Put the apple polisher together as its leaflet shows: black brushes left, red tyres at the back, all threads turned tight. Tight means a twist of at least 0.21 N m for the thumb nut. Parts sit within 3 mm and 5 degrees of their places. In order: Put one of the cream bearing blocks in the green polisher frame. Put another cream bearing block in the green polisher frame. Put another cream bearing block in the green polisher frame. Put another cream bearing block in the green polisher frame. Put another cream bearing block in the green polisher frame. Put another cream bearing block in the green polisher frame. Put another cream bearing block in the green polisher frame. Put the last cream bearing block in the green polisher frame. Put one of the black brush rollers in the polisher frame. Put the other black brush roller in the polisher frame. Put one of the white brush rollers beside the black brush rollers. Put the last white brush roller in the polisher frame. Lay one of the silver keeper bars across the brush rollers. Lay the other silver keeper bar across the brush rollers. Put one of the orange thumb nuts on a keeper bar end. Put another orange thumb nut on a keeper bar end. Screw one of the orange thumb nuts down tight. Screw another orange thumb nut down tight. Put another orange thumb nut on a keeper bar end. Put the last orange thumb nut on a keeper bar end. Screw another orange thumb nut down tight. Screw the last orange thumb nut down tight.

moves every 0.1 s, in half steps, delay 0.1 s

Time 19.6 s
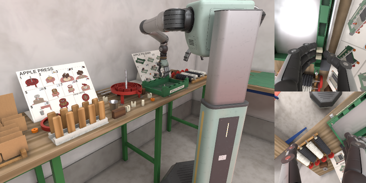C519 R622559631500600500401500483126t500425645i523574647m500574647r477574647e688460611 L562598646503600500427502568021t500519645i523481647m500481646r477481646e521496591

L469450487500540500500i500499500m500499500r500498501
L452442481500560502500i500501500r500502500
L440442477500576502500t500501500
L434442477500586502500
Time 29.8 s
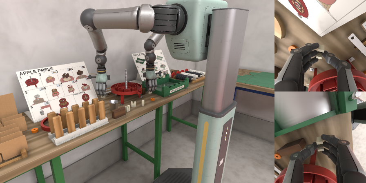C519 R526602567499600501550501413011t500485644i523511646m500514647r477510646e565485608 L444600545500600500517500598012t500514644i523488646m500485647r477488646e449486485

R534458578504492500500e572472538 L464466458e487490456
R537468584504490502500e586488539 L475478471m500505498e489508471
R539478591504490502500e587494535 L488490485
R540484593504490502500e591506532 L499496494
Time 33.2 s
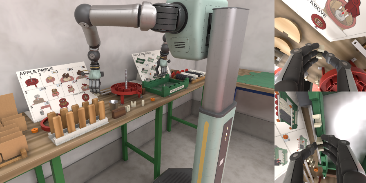C519 R551594633483598512565521427011t500485644i523511646m500514647r477510646e627485623 L436594537500600500517500598011t500514644i523488646m500485647r477488646e446482474

R502508496
R502506496500500502500i500500501
R502504496498500500500
R502504496496500498500
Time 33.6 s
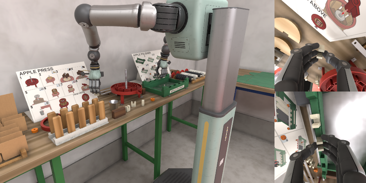C519 R551596633482597513565522427011t500485644i523511647m500514647r477510646e629487623 L436594537500600500517500598011t500515645i523488646m500486647r477488646e446482474

R500502500489500491500i500498499 Lt500496499i500501500m500506498r500501500
R498504504484500482500
R493504505480500480500t500503499i500499499m500497499
R494502503480500480500
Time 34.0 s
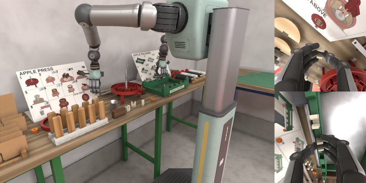C519 R551597634490599505566510426010t500485644i523510646m500513647r477510646e623486623 L436594537500600500517500598011t500515645i523489646m500486647r477489646e446482474

R496500504484500482500
R498498504487500487500
R500498500493500493500t500504499m500496499
hold
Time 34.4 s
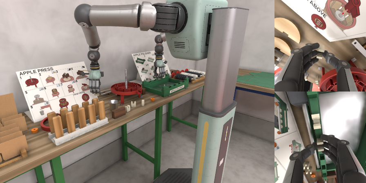C519 R550598634502600493566493426010t500485644i523510646m500513647r477510646e610487623 L436594537500600500517500598011t500515645i523489646m500486647r477489646e446482474

R500498498
hold
L500498498
hold
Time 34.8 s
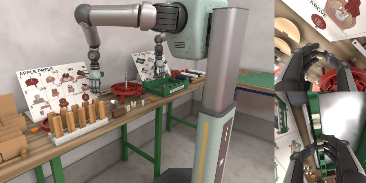C519 R550598634502600493567493426010t500486645i523510646m500513647r477510646e610487623 L436594537500600500517500598011t500515645i523489646m500486647r477489646e446482474

R500500498
R502502498i500499500
R502502498
Rt500504498m500495498
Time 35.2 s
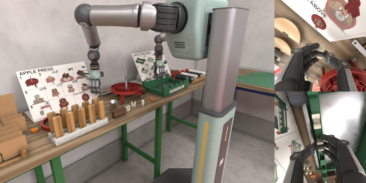C519 R550598634502600493567493426010t500486645i523510646m500513647r477510645e610487623 L436594537500600500517500598011t500515645i523489646m500486647r477489646e446482474

Rt500505498
hold
Ri500499499r500499500
Rt500504499m500496499
Rt500501500i500499500m500499500r500499500
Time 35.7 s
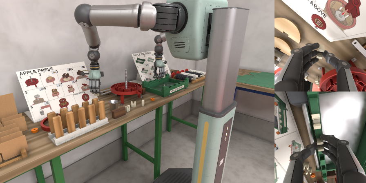C519 R550598634502600493567493426010t500486644i523510646m500513647r477510645e610487623 L436594537500600500517500598011t500515645i523489646m500486647r477489646e446482474

R500498498t500499500i500501500m500501500r500501500
hold
Ri500502500r500502500
R502496498t500499499m500501499r500502500
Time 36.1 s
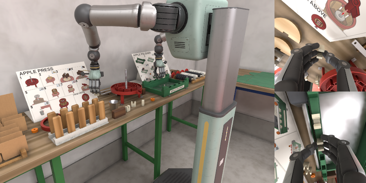C519 R550598634502600493567493426012t500485645i523511646m500514647r477510645e610487623 L436594537500600500517500598011t500515645i523489646m500486647r477489646e446482474

R500494498t500499500m500501500
R494488495t500495500i500505500m500505500r500505500
R485482492500502500500t500492501i500510501m500508500r500510501
R464474484502504500500t500489501i500512501m500510500r500513501
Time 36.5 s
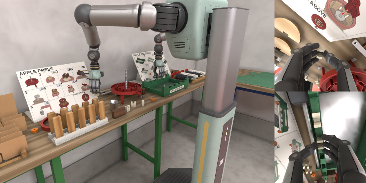C519 R549597634502600493566493426017t500482644i523514646m500517647r477514645e610487623 L436594537500600500517500598011t500515645i523489646m500486647r477489646e446482474

R442472476502506500500t500487500i500513500m500511500r500514501
R419478465504508500500i500510500e428492492
R408490460504510500500t500494500r500506500
R398496457504508500500
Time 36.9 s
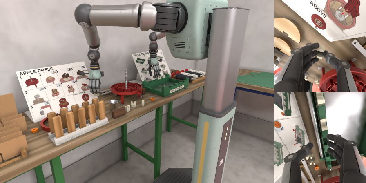C519 R532592627501600495562495422042t500469645i523529647m500529647r477529647e596485621 L436594537500600500517500598011t500515645i523489646m500486647r477489646e446482474

R398504457504508500500
R400512459506510501500
R404516459506510503500
R412522462504508502500
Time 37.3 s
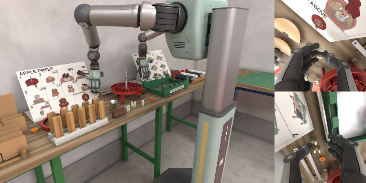C519 R510595618501600498556498417043t500469645i523530647m500529647r477530646e576489614 L436594537500600500517500598011t500515645i523489646m500486647r477489646e446482474

R427524470504506502500
R450522477504504502500
R473512487502504500500
R490504495
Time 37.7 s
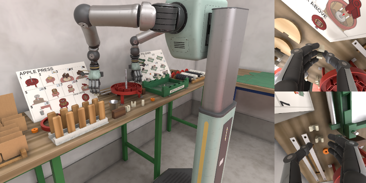C519 R498599613500600500553500415043t500469645i523530647m500529647r477530646e566493608 L436594537500600500517500598011t500515645i523489646m500486647r477489646e446482474

R500500498
hold
hold
hold
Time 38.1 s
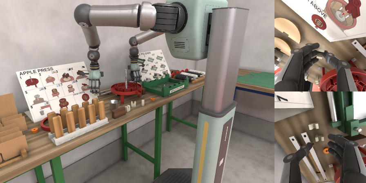C519 R497599613501600500553500415043t500469645i523530647m500529647r477530646e564494606 L436594537500600500517500598011t500515645i523489646m500486647r477489646e446482474

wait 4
R506498503
hold
hold
hold
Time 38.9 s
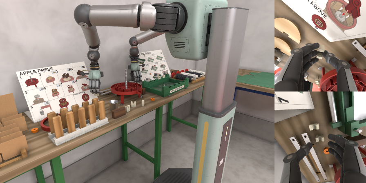C519 R498599613500600500553500415043t500469645i523530647m500529647r477530646e564494606 L436594537500600500517500598011t500515645i523489646m500486647r477489646e446482474

R502504498507498493500
R500512498512498483500
R498522498515498475500
R498528498515498475500t500502500i500498500m500498500r500499500
